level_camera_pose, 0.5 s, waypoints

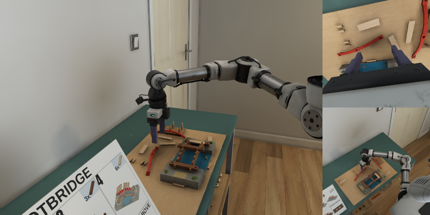R -22 443 880, 1 100 -1, 32 0 95, 80. Base. Camera 529, -1 35 94, 100 3 0
R495611470501600499532500595080 B500500500

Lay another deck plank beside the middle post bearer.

R479619473500600500529500596080
